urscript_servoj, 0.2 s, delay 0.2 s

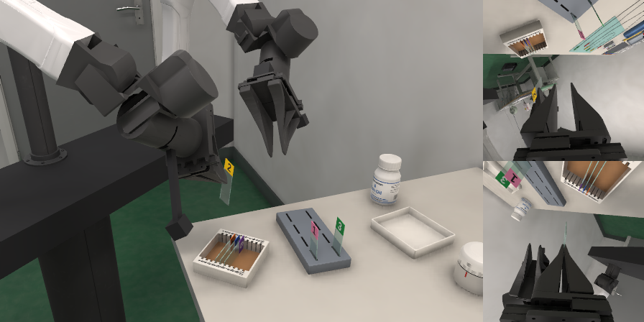R joints 28 17 105 20 45 -71, 429 -4 147, 6 83 -55, -89 -20 -40, 0. L joints 15 8 114 10 48 -54, 468 105 167, 36 -78 -51, 92 22 32, 22. Camera 760 -473 457, -48 76 -44, 84 54 1
servoj([0.4811, 0.3017, 1.8332, 0.3405, 0.7832, -1.2339]) # right
rq_move(255) # right
servoj([0.2534, 0.1474, 1.9948, 0.1782, 0.8442, -0.9367]) # left
rq_move(180) # left

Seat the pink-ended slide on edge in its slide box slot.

servoj([0.5270, 0.4082, 1.6583, 0.6118, 0.9686, -1.2058]) # right
servoj([0.2211, 0.4082, 1.6176, 0.4763, 0.9341, -0.8740]) # left
